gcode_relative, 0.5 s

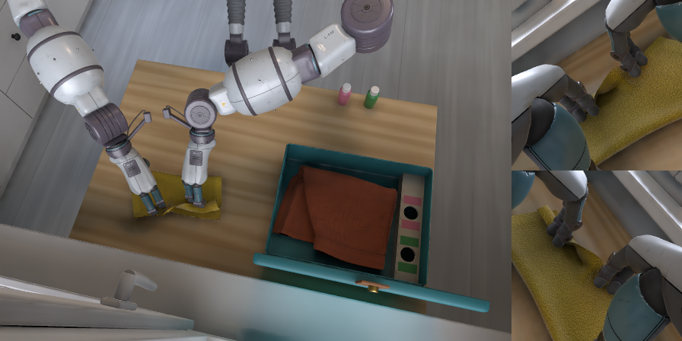R 835 -306 787, 0 -1 -100, 91 41 0, 86, tips 22 4 153, 30 110 155, 6 112 154. L 812 -169 788, 0 0 -100, -99 12 0, 90, tips 21 -4 154, 30 -114 155, 6 -116 154. Camera 1217 38 1873, -37 -4 -93, 0 100 -4

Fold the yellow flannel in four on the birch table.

T1 G91 G1 X0.0 Y0.0 Z0.0 A0.0 B0.0 C0.0 S88.8
T1 M100 (thumb) 0.0 -1.2 0.2
T1 M100 (index) 0.0 0.8 -0.9
T2 G91 G1 X6.4 Y4.8 Z0.5 A0.0 B0.0 C0.0 S88.6
T2 M100 (middle) 0.1 3.4 -0.1
